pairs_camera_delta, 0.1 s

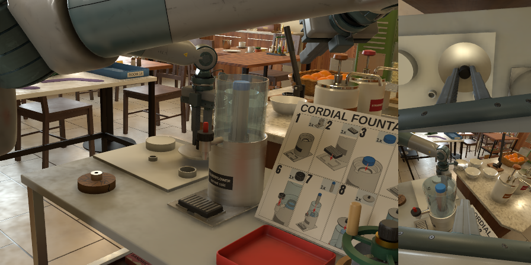R 228 -161 945, -18 23 96, 98 -3 19, 0. L 5 29 1358, -3 96 29, 78 20 -59, 27. Base. Camera 1290, 3 -96 -28

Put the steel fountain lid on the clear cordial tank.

R: position x=+0 y=+0 z=-1 | L: position x=+3 y=-65 z=-22 rotation rx=-0.1 ry=+0.0 rz=+0.0 grip=-27 | base forward=+0 left=+0 turn_left=+0.0
